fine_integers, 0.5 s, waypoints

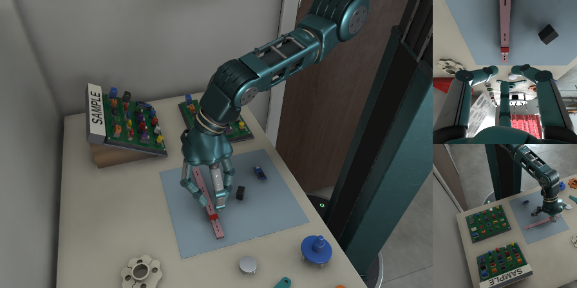R 341 273 843, -15 36 -92, -97 11 20, 29, tips 0 -23 152, 20 11 152, -19 11 153. Base. Camera 309 686 1370, 5 -74 -67, -100 -6 0
34053,27281,84312,-19332,22409,5777,2863,0,-2289,15247,1962,1133,15240,-1932,1116,15251,0,0,0

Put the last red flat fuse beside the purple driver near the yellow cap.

34220,26631,82238,-17894,20539,10052,2952,0,-2275,15202,1998,1134,15251,-2015,1144,15254,-27,0,3
